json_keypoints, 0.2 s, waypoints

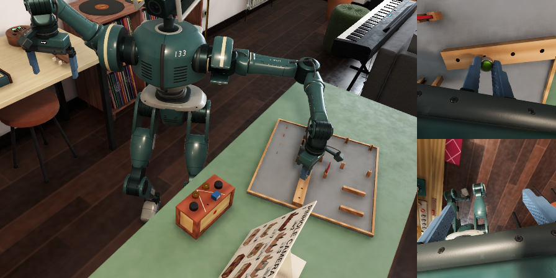R 393 -276 395, 0 0 -100, 0 -100 0, 110. L 353 569 55, 0 0 -100, 81 -59 0, 19. Base. Camera 1289 248 976, -76 -4 -65, -11 99 7
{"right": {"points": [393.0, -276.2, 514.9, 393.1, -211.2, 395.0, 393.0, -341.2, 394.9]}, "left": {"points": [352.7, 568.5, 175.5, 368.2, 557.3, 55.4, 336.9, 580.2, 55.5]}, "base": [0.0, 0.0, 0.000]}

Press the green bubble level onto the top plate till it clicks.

{"right": {"points": [393.2, -276.3, 514.8, 393.2, -211.3, 394.9, 393.2, -341.3, 394.8]}, "left": {"points": [373.4, 538.9, 199.6, 381.4, 533.2, 79.6, 365.3, 545.0, 79.6]}}
